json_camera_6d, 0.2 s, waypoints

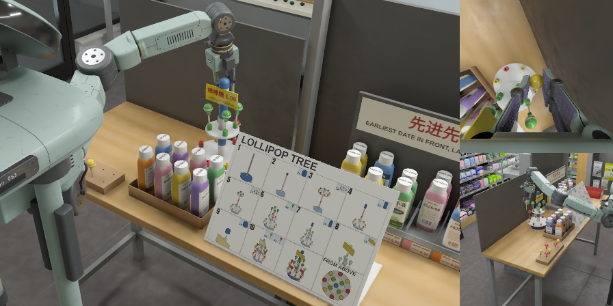R -18 -196 1591, 4 72 69, 84 -40 37, 23. Base. Camera 946, 4 -83 -55
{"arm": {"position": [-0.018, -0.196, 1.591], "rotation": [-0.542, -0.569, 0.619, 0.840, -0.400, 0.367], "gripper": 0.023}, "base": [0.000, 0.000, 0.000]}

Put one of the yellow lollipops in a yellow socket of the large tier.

{"arm": {"position": [0.033, -0.186, 1.581], "rotation": [-0.688, -0.544, 0.481, 0.725, -0.472, 0.502], "gripper": 0.017}, "base": [0.000, 0.000, 0.000]}
